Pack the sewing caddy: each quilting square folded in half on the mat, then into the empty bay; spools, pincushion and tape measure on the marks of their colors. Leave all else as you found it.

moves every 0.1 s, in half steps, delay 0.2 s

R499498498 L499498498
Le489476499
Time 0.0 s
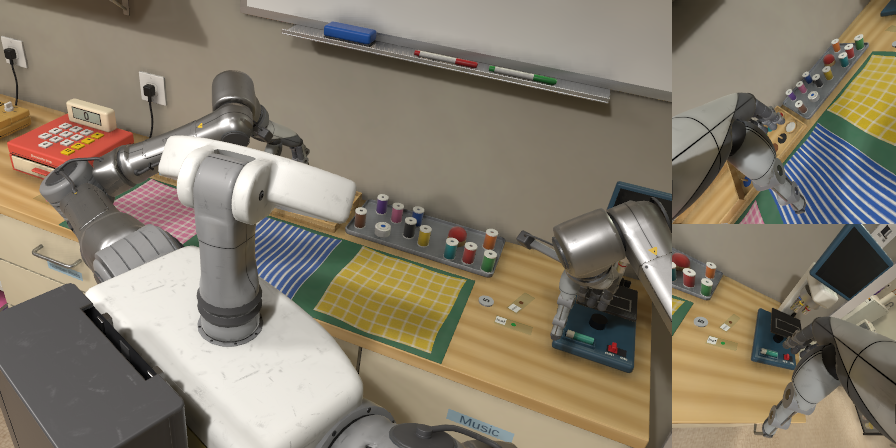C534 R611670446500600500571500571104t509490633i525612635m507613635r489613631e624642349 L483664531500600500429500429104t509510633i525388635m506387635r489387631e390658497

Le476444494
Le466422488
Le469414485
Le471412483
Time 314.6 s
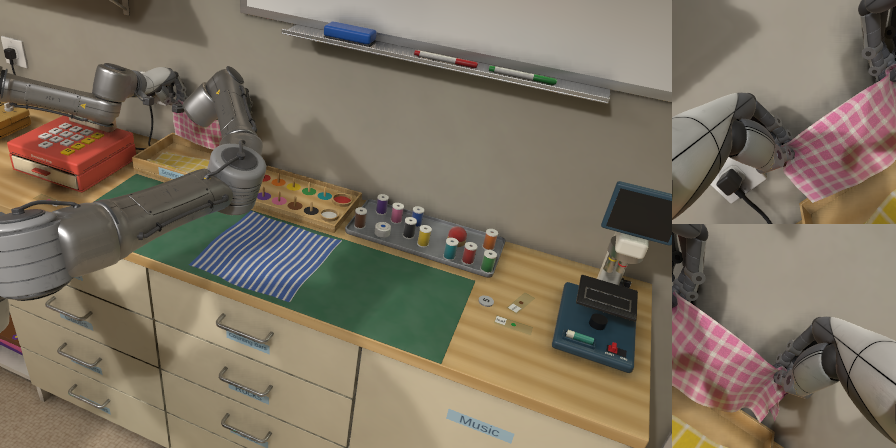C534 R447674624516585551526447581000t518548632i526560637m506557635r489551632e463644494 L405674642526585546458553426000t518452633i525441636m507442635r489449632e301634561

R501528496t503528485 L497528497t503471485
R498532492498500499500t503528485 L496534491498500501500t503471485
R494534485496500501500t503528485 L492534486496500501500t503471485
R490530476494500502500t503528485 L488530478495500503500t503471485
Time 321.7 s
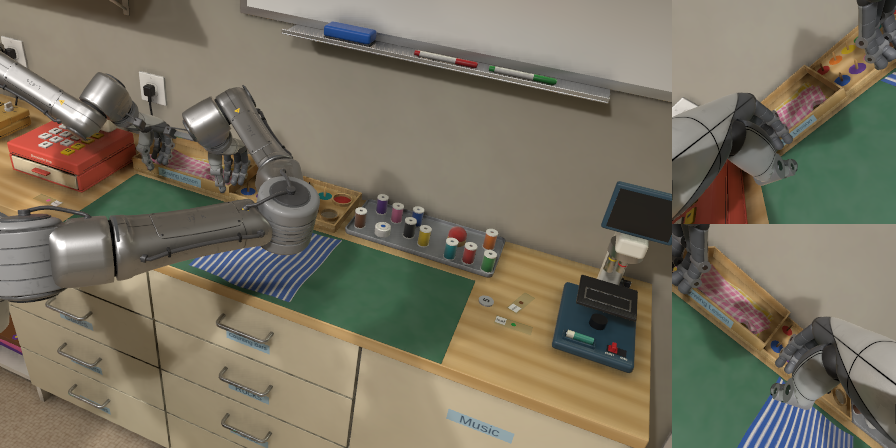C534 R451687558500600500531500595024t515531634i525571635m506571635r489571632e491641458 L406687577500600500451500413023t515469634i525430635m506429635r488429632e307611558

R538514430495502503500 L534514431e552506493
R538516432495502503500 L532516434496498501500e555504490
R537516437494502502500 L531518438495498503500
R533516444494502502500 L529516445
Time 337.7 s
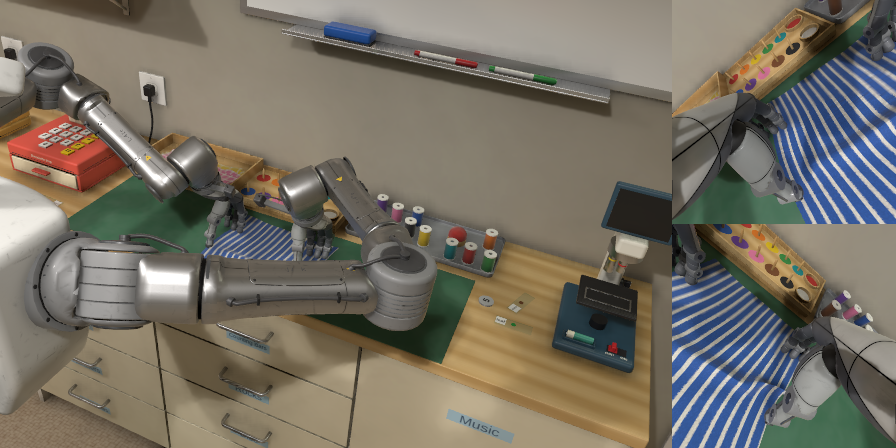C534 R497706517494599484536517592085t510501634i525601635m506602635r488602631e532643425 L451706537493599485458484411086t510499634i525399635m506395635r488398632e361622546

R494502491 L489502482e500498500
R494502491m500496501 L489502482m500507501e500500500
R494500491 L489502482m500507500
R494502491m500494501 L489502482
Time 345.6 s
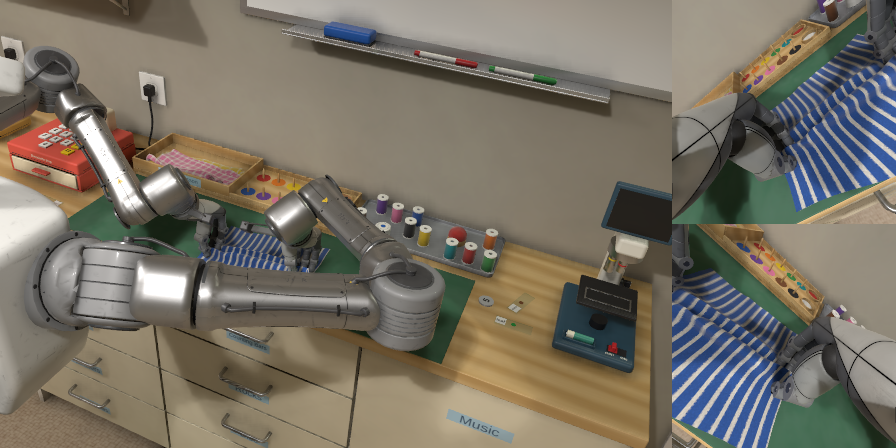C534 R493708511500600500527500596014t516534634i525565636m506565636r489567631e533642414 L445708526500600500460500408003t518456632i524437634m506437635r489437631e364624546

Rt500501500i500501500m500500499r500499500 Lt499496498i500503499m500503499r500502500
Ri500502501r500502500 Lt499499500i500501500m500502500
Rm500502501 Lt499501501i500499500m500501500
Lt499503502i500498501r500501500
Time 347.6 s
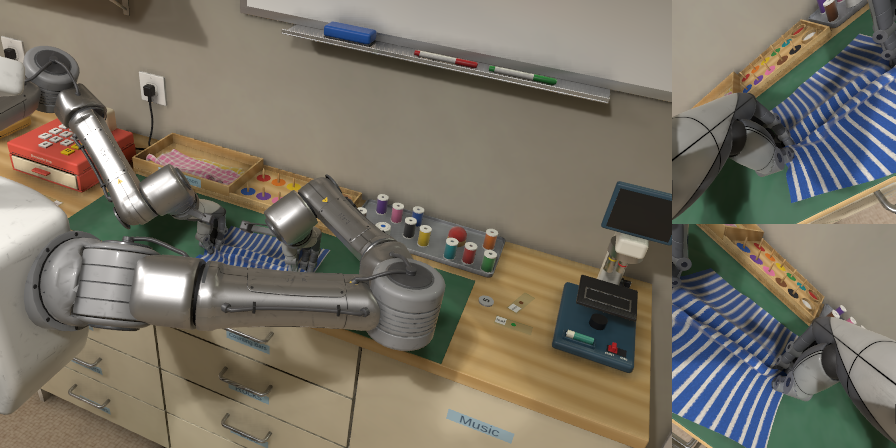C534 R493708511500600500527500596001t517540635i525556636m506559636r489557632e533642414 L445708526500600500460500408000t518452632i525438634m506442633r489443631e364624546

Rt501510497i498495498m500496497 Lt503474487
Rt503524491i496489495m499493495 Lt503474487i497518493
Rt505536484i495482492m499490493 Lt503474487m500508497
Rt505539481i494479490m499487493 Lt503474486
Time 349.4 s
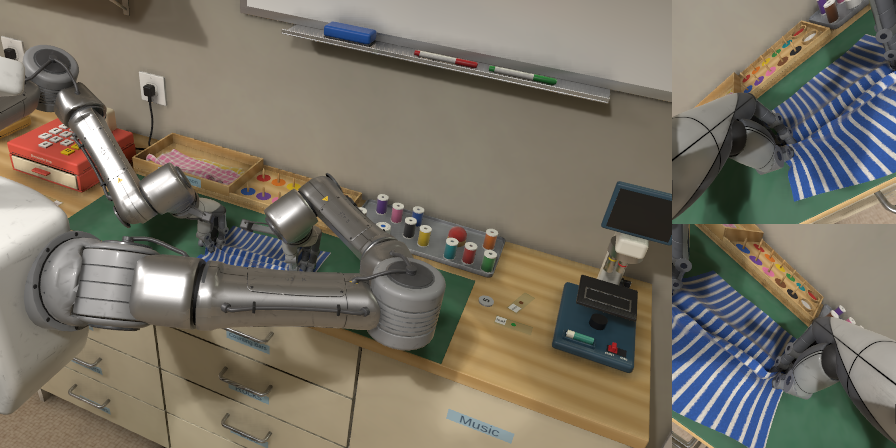C534 R493705511500600500528500596000t517542635i527555636m506558636r489551632e533641414 L445705527500600501459501409000t519450632i528439635m506442635r489446631e363622546

R494460491502502499500t505537481 L501458502502506499500t503474486e491470498
R494462491502504499500t505537481 L501460504502508499500t503474486e489474499
R494462493t505537482 L501462504504508499500t503474486e491476498
R494468493502502499500t505537482 L501470502t503474486e492484500
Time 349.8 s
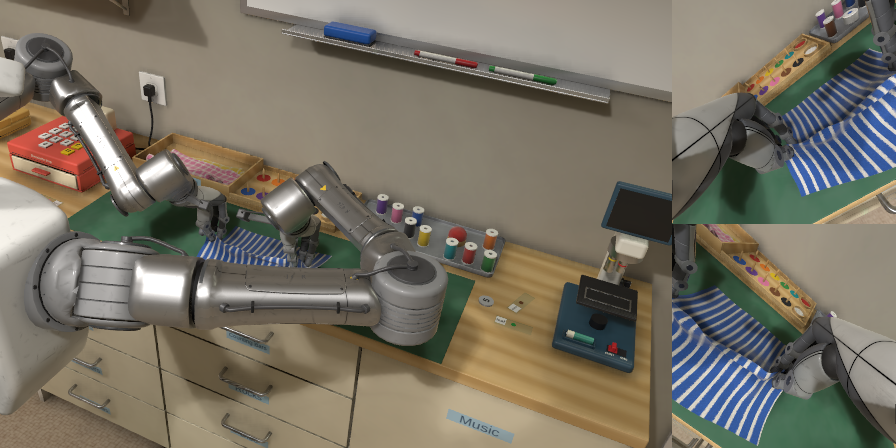C534 R492697510501600503530497596000t517542635i527555636m506558636r489551632e534637412 L446696527501600502455502411000t519450632i528439635m506442635r489446631e361615545

R495478495t505537482 L501478502501504498500t503474486i493519492e494490500
R497488497t505537481 Lt503474486
Rt505537481 Lt503474486
Rt505537482 Lt503474486i496521491
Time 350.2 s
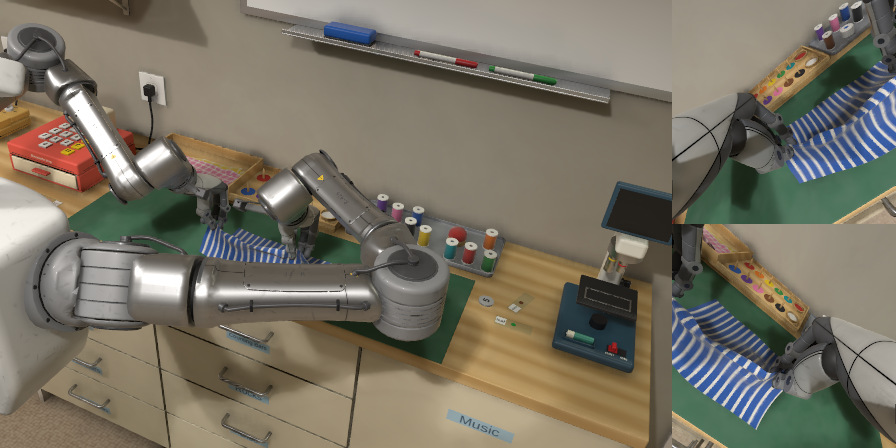C534 R492692509501600503530496595000t517542635i527555636m506558636r489551632e534634411 L447692528502600504452504412000t519450632i525438636m506443635r489446631e360612545

Rt505537482 L498498499t503474486
Rt505537482 Lt503474486
Rt505537481 Lt503474486
Rt505537481 Lt503474486
Rt505537482 Lt503474486
Rt505537482 Lt503474486
R496494499t505537482 L498494499t503474486
R495484497t505537481 L497484497t503474486
R495470495t505537481 L495472497500502500500t503474486
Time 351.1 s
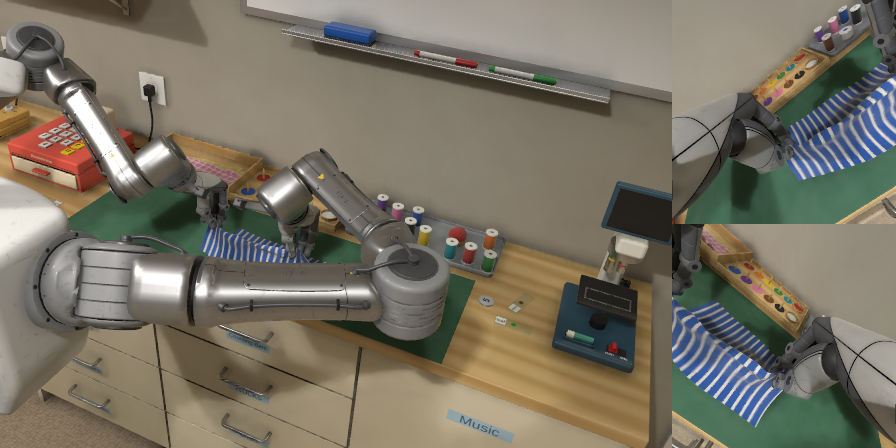C534 R492692509501600503530497595000t517542635i527555636m506558636r489551632e534634411 L447692528502600503452504412000t519450632i525438636m506443635r489446631e359612545

R496456493t505537482 L495456495t503474486
R496446493t505537482 L497444495500502500500t503474486
R494440493t505537482 L496442493t503474486e491458490
R494442493t505537481 L496442493t503474486e489458490
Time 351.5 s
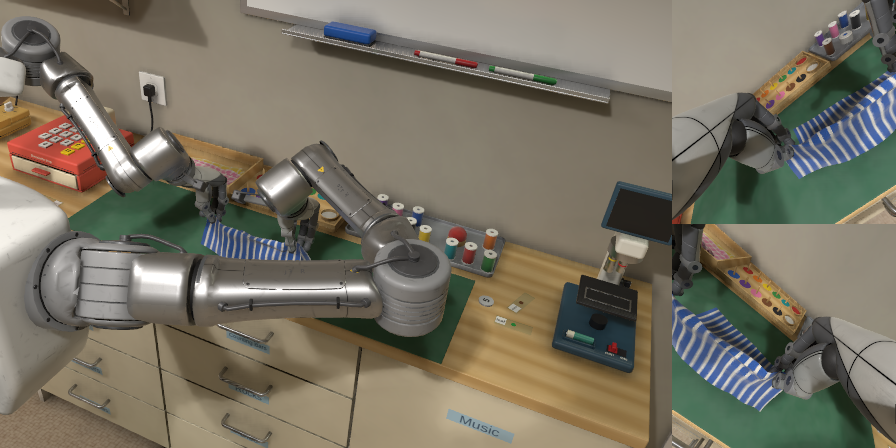C534 R491685508501600504531496595000t517542635i527555636m506558636r489551632e534630410 L446685527502600503451504413000t519450632i525438636m506443635r489446631e357606545

R494442493t505537481 L495442495t503474486e489458488
R495446495t505537482 L495446495t503474486e489466490
R497458495t505537482 L497458495t503474486e494478493
R497472497t505537482 L497472497t503474486e497486495
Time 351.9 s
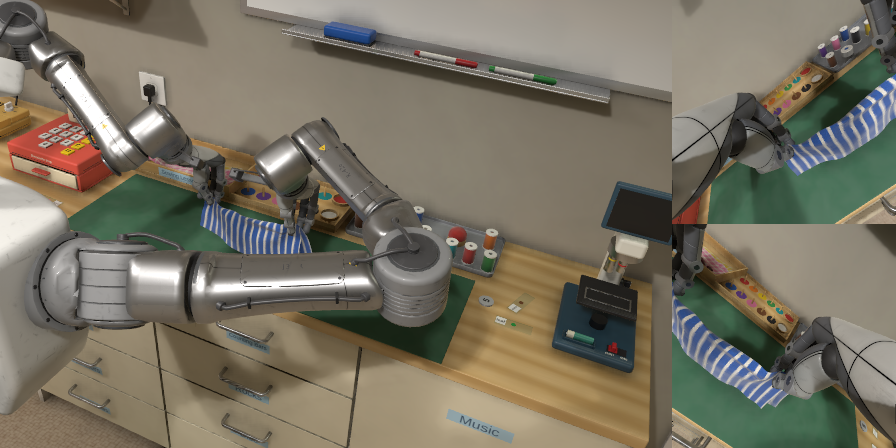C534 R491673506501600504530496595000t517542635i527555636m506558636r489551632e533625409 L446673526502600503451504413000t519450632i525438636m506443635r489446631e355597542

Rt505537481 Lt503474486
Rt505537481 L498496499t503474486
Rt505537482 Lt503474486
Rt505537482 Lt503474486
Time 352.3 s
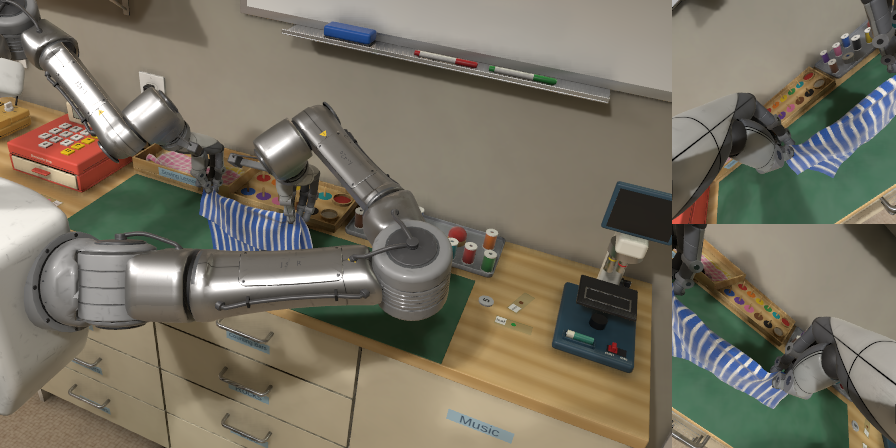C534 R491668506501600503530497595000t517542635i527555636m506558636r489551632e533623409 L446668526502600503451504413000t519450632i525438636m506443635r489446631e354595541

Rt505537482 Lt503474486
Rt505537481 Lt503474486
Rt505537481 Lt503474486
Rt505537482 Lt503474486
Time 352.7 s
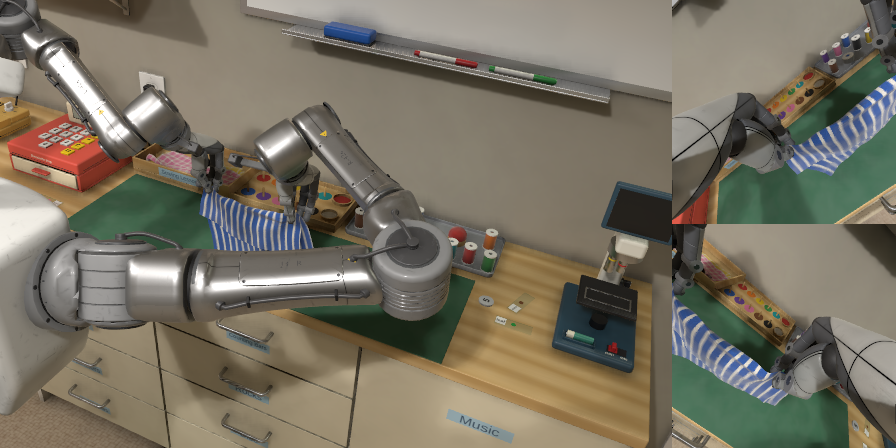C534 R491668506501600503530497595000t517542635i527555636m506558636r489551632e533623409 L446668526502600503451504413000t519450632i525438636m506443635r489446631e354595541

Rt505537482 Lt503474486
R498496499t505537482 Lt503474486
Rt505537481 Lt503474486
Rt505537481 Lt503474486
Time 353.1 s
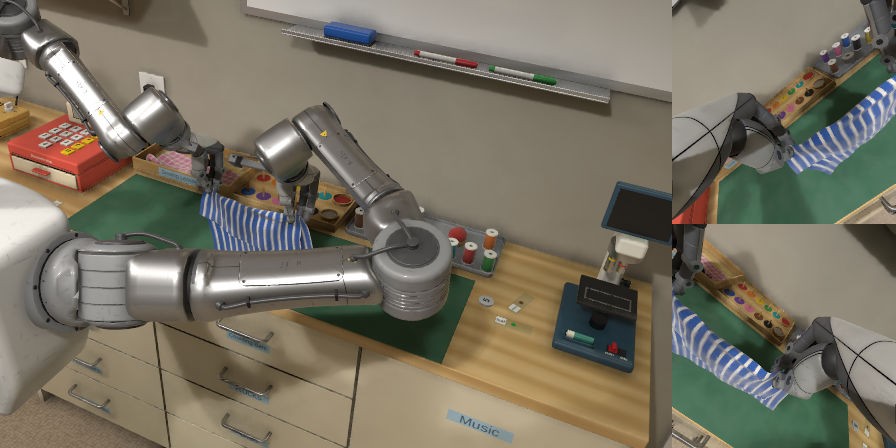C534 R491668506501600503530497595000t517542635i527555636m506558636r489551632e533623409 L446668526502600503451504413000t519450632i525438636m506443635r489446631e354595541

Rt505537482 Lt503474486
Rt505537482 Lt503474486
Rt505537482 Lt503474486
Rt505537481 Lt503474486
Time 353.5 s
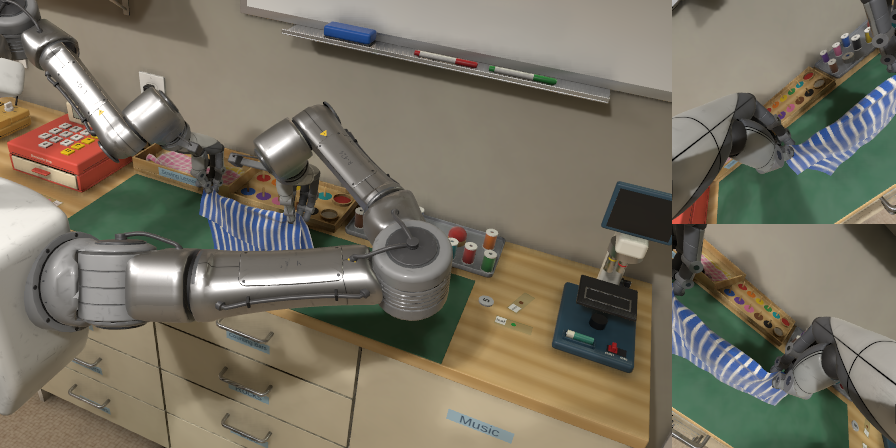C534 R491668506501600503530497595000t517542635i527555636m506558636r489551632e533623409 L446668526502600503451504413000t519450632i525438636m506443635r489446631e354595541

Rt505537481 Lt503474486
Rt505537482 Lt503474486
Rt505537482 Lt503474486
Rt505537482 Lt503474486
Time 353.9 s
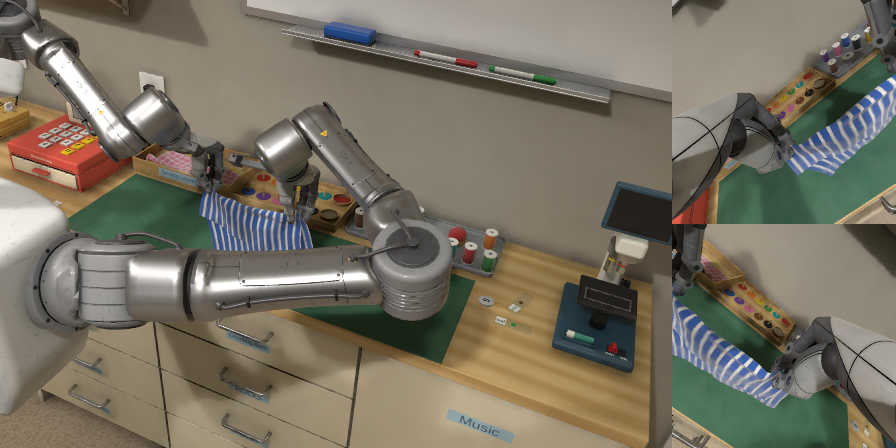C534 R491668506501600503530497595000t517542635i527555636m506558636r489551632e533623409 L446668526502600503451504413000t519450632i525438636m506443635r489446631e354595541

Rt505537481 Lt503474486
Rt505537481 Lt503474486
Rt505537482 Lt503474486
Rt505537482 Lt503474486
Rt505537482 Lt503474486
Rt505537481 Lt503474486
Rt505537481 Lt503474486
Rt505537482 Lt503474486
Rt505537482 Lt503474486
Rt505537482 Lt503474486
Rt505537481 Lt503474486
Rt505537481 Lt503474486
Rt505537482 Lt503474486
Rt505537482 Lt503474486
Rt505537482 Lt503474486
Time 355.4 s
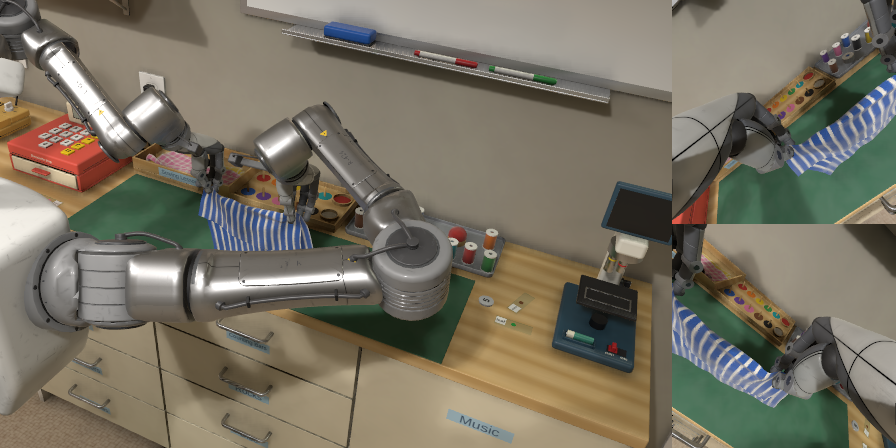C534 R491668506501600503530497595000t517542635i527555636m506558636r489551632e533623409 L446668526502600503451504413000t519450632i525438636m506443635r489446631e354595541

Rt505537481 Lt503474486
Rt505537481 Lt503474486
Rt505537482 Lt503474486
Rt505537482 Lt503474486
Rt505537482 Lt503474486
Rt505537481 Lt503474486
Rt505537481 Lt503474486
Rt505537482 Lt503474486
Rt505537482 Lt503474486
Rt505537482 Lt503474486
Rt505537481 Lt503474486
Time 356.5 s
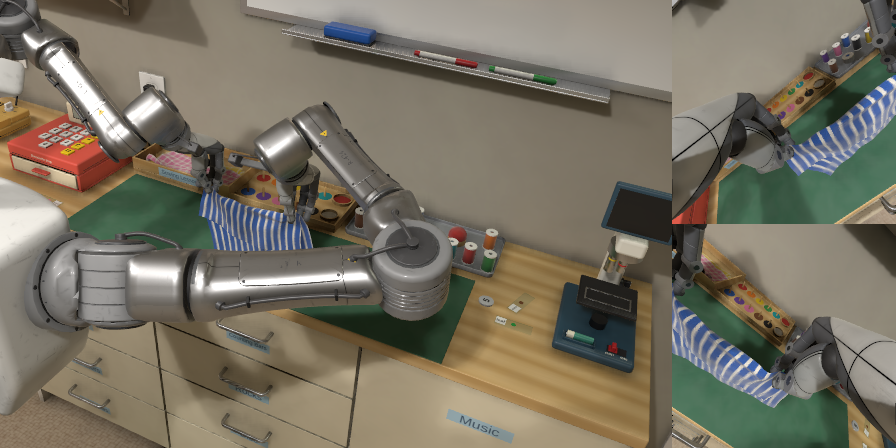C534 R491668506501600503530497595000t517542635i527555636m506558636r489551632e533623409 L446668526502600503451504413000t519450632i525438636m506443635r489446631e354595541

Rt505537481 Lt503474486
Rt505537482 Lt503474486
Rt505537482 Lt503474486
Rt505537482 Lt503474486
Rt505537481 Lt503474486
Rt505537481 Lt503474486
Rt505537482 Lt503474486
Rt505537482 Lt503474486
Rt505537482 Lt503474486
Rt505537481 Lt503474486
Rt505537481 Lt503474486
Rt505537482 Lt503474486
Rt505537482 Lt503474486
Rt505537482 Lt503474486
Rt505537481 Lt503474486
Rt505537481 Lt503474486
Rt505537482 Lt503474486
Rt505537482 Lt503474486
Rt505537482 Lt503474486
Rt505537481 Lt503474486
Rt505537481 Lt503474486
Rt505537482 Lt503474486
Rt505537482 Lt503474486
Rt505537482 Lt503474486
Rt505537481 Lt503474486
Rt505537481 Lt503474486
Rt505537482 Lt503474486
Rt505537482 Lt503474486
Rt505537482 Lt503474486
Rt505537481 Lt503474486
Rt505537481 Lt503474486
Rt505537482 Lt503474486
R498502499t505537482 L498498501t503474486
R498510501499502498500t505537482 L502502506500498500500t503474486
R499522504498506501500t505537481 L505508513498494501500t503474486
R500534508498508501500t505537481 L509514520498492501500t503474486
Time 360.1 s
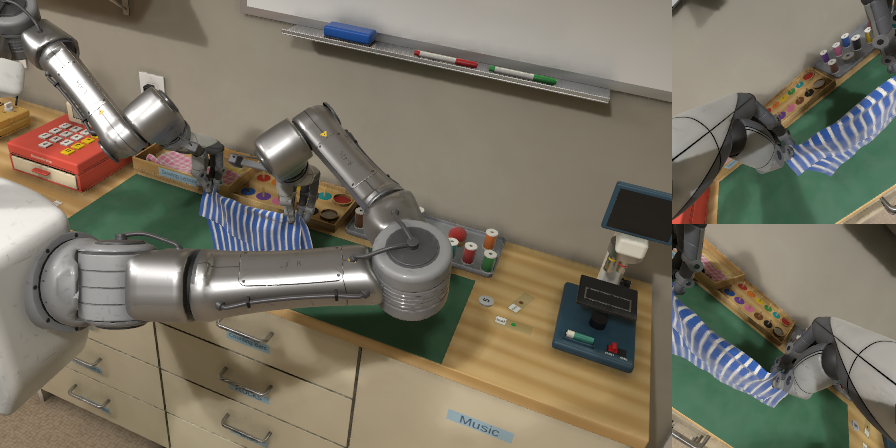C534 R491670506501600503531497595000t517542635i527555636m506558636r489551632e533624409 L446669527501600503452503412000t519450632i525438636m506443635r489446631e355596541

R503540512498506501500t505537481 L511522528496494501500t503474486
R506540517496504501500t505537482 L515530535496496501500t503474486
R508536523494502502500t505537482 L516534537494498502500t503474486
R509532527494500502500t505537482 L514534538495500503500t503474486
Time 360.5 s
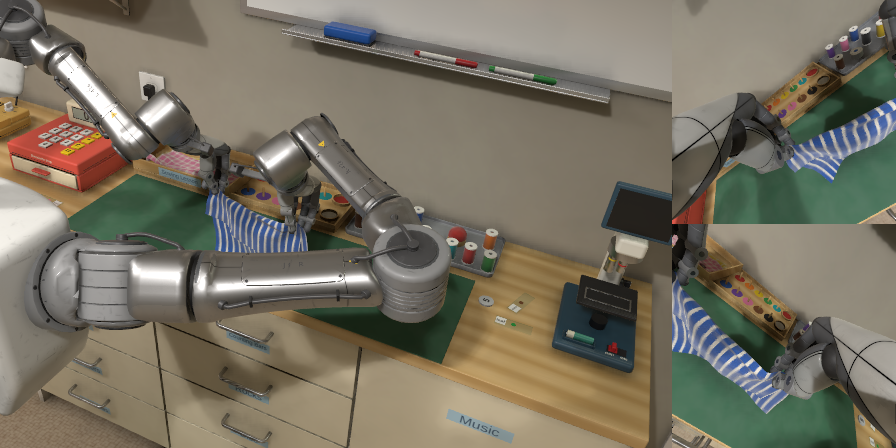C534 R492678509500600501535499594000t517542635i527555636m506558636r489551632e533628413 L449674532500600500455500411000t519450632i525438636m506443635r489446631e357600543

R509530529494500502500t505537481 L512536538t503474486e510526506
R509530529t505537481 L513536536498500501500t503474486
R511530528498500501500t505537482 L513538536t503474486
R512532530t505537482 L513538536498500499500t503474486
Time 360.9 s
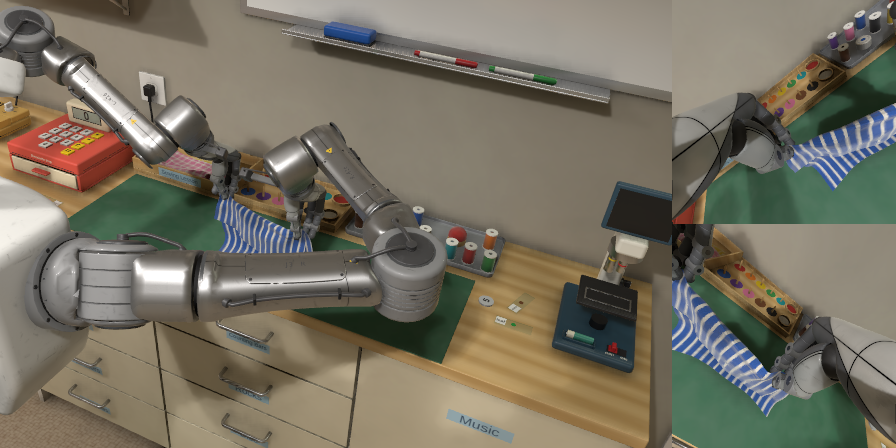C534 R494685515498600496535504594000t517542635i527555636m506558636r489551632e533633419 L453682540498600497455496411000t519450632i525438636m506443635r489446631e358606544

R510532530t505537482 L513538536t503474486
R510532530500500500500t505537481 L513538536500500500500t503474486
R512532530t505537481 L513538536500500500500t503474486
R512532530t505537482 L513536536t503474486
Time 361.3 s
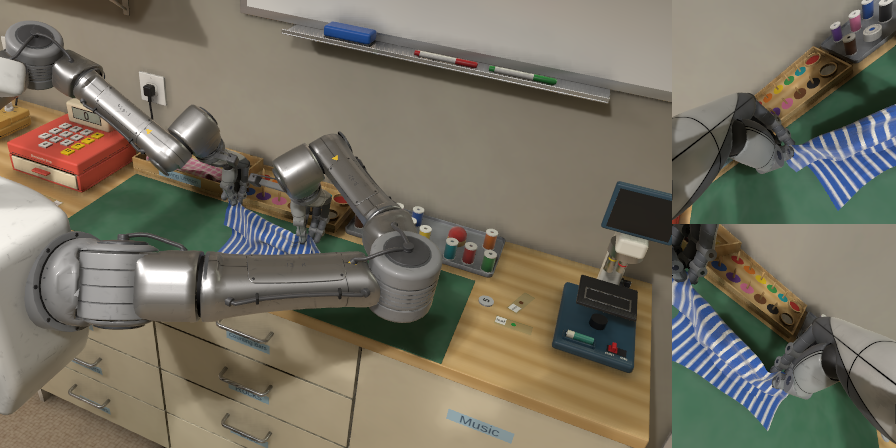C534 R497692522498600495535505593000t517542635i527555636m506558636r489551632e532638424 L456690548497600495455495411000t519450632i525438636m506443635r489446631e361613545

R512530530t505537482 L513536536t503474486e515530500
R512530530t505537482 L511536536t503474486
R512528530t505537481 L511534536503500497500t503474486
R510526530503500497500t505537482 L513532534t503474486
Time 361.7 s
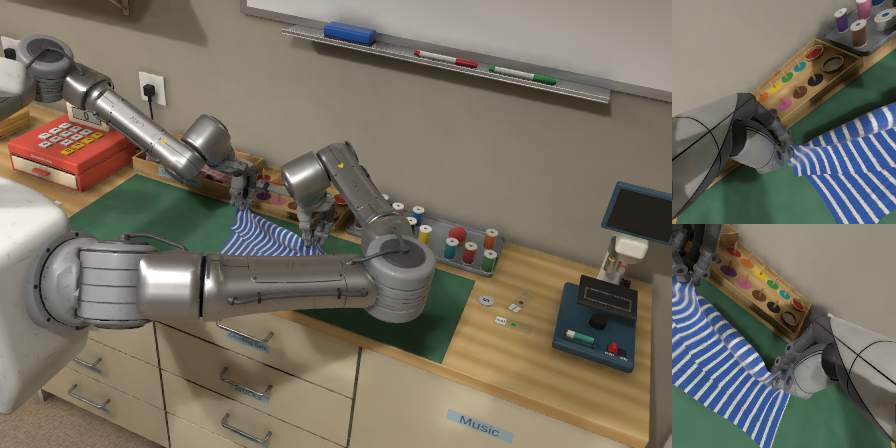C534 R501700529498600495535506594000t517542635i527555636m506558636r489551632e531643429 L459699556497600495455494411000t519450632i525438636m506443635r489446631e363619545

R511520528505500497500t505537482 L512524532505500497500t503474486
R508514523507500496500t505537482 L508516523507500496500t503474486
R506506515508500498500t505537481 L504508514507500496500t503474486
R500502506506500498500t505537481 L500502506t503474486
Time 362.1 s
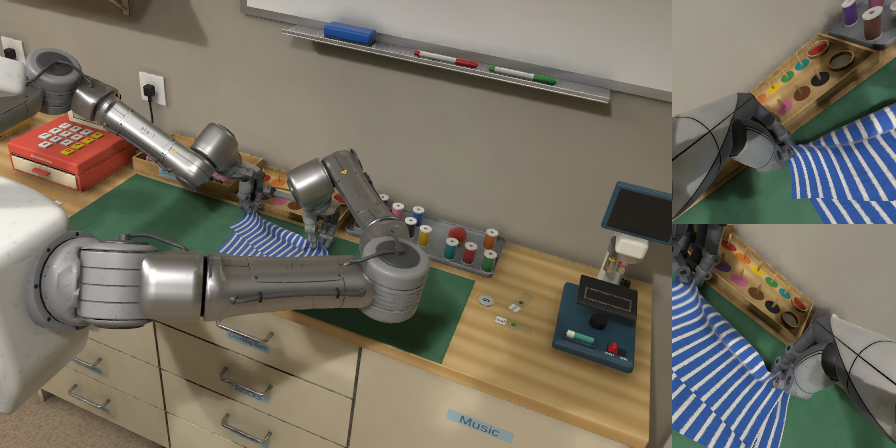C534 R504705535500600498535502594000t517542635i527555636m506558636r489551632e530647432 L463705564499600499455498411000t519450632i525438636m506443635r489446631e365625545

R498498501t505537481 Lt503474486
Rt505537482 Lt503474486
Rt505537482 Lt503474486
Rt505537482 Lt503474486
